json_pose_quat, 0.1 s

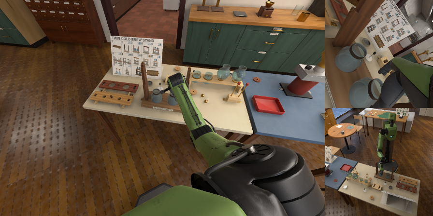R 615 -344 95, -5 -25 -97, 99 -17 0, 96, tips 15 -12 123, 23 101 126, 6 106 125, -10 40 66. Base. Head -25 52. Camera 118 -32 685, 56 -26 -79, -42 -91 0
{"arm": {"position": [0.615, -0.344, 0.095], "rotation": [0.083, 0.758, 0.640, -0.100], "gripper": 0.096, "thumb": [0.015, -0.012, 0.123], "index": [0.023, 0.101, 0.126], "middle": [0.006, 0.106, 0.125], "ring": [-0.010, 0.040, 0.066]}, "base": [0.000, 0.000, 0.000], "head": [-0.437, 0.909]}

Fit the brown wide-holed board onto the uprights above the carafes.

{"arm": {"position": [0.612, -0.343, 0.122], "rotation": [0.082, 0.763, 0.633, -0.101], "thumb": [0.015, -0.012, 0.124], "index": [0.023, 0.105, 0.124], "middle": [0.006, 0.107, 0.126]}}
